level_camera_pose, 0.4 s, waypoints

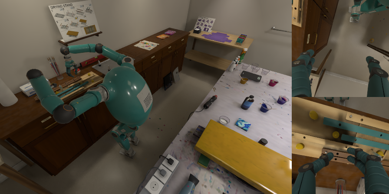R -688 745 1142, -1 100 -3, -39 -3 -92, 33, tips 0 -26 145, 12 25 147, -12 25 146. L -606 664 647, -1 100 1, 92 1 -39, 126, tips 0 75 145, 12 -74 146, -12 -74 147. Base. Camera 1007, 0 67 74, 100 0 0
R328686536499600497461497408033t500500500i500500500m500500500 L349666412499600501592501461126t500500500i500500500m500500500 B500500500

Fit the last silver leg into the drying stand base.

R328687536500600497461497408034m500499500 L348666412499600500592501461126 B549507607
